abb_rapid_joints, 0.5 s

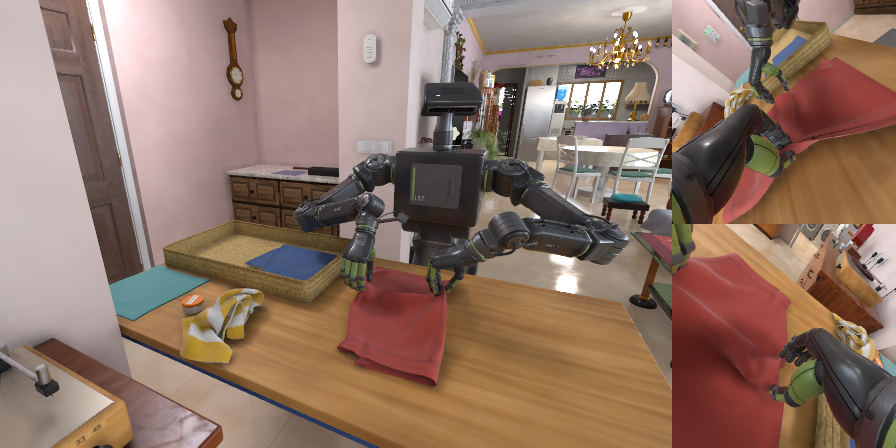R joints 53 38 -61 126 33 -95 70, 440 -104 852, 0 6 -100, 100 1 0, 46, tips 15 16 124, 21 77 126, 4 77 125, -13 77 121, -27 80 109. L joints 60 45 -57 102 101 -69 -43, 440 97 883, 0 -15 -99, -1 99 -15, 0, tips 17 -31 123, 21 -46 124, 5 -46 125, -12 -47 122, -28 -49 110. Torso joints 349. Base. Camera 1220 215 1295, -84 -44 -31, -46 89 -1
T_ROB_R: MoveAbsJ [52.7,38.0,-60.8,126.3,33.2,-94.8,69.9], vmax, fine, tool0;
T_ROB_R: g_MoveTo 46.0;
T_ROB_R: Set_thumb [14.9,16.2,124.2];
T_ROB_R: Set_index [20.8,77.1,125.7];
T_ROB_R: Set_middle [4.1,77.3,125.4];
T_ROB_R: Set_ring [-12.8,77.4,121.3];
T_ROB_R: Set_little [-27.4,79.8,109.1];
T_ROB_L: MoveAbsJ [59.9,45.2,-57.4,102.2,101.5,-68.8,-42.6], vmax, fine, tool0;
T_ROB_L: g_MoveTo 0.0;
T_ROB_L: Set_thumb [16.6,-31.4,123.4];
T_ROB_L: Set_index [21.5,-46.2,124.1];
T_ROB_L: Set_middle [4.6,-45.7,124.8];
T_ROB_L: Set_ring [-12.3,-47.4,121.8];
T_ROB_L: Set_little [-27.6,-48.8,109.6];
Set_torso [348.6];
Set_base [0.0,0.0,0.0];

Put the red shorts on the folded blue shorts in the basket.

T_ROB_R: MoveAbsJ [51.9,38.0,-61.3,126.0,32.1,-94.0,69.9], vmax, fine, tool0;
T_ROB_R: Set_thumb [14.9,16.1,124.2];
T_ROB_R: Set_index [20.8,77.2,125.7];
T_ROB_R: Set_middle [4.2,76.9,125.3];
T_ROB_R: Set_ring [-12.8,77.4,121.2];
T_ROB_R: Set_little [-27.4,80.0,109.0];
T_ROB_L: MoveAbsJ [59.9,45.2,-57.4,102.3,101.4,-68.8,-42.5], vmax, fine, tool0;
T_ROB_L: Set_thumb [18.5,-58.3,112.2];
T_ROB_L: Set_index [19.2,-31.4,116.6];
T_ROB_L: Set_middle [5.0,-38.2,120.4];
T_ROB_L: Set_ring [-12.2,-47.5,121.7];
T_ROB_L: Set_little [-27.8,-49.2,109.5];
